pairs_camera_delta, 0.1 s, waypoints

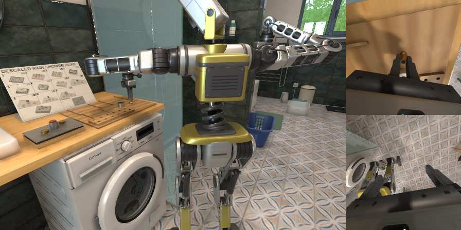R 487 -270 988, 2 93 37, 100 -4 5, 110. L -271 -107 1162, 2 93 37, 54 30 -78, 15. Base. Camera 1257, -2 -93 -37

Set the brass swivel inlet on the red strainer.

R: position x=+0 y=+0 z=+0 rotation rx=+0.0 ry=+0.3 rz=+0.1 | L: position x=-3 y=-38 z=-19 rotation rx=+0.1 ry=-0.1 rz=+0.0 grip=-14 | base forward=+0 left=+0 turn_left=+0.0
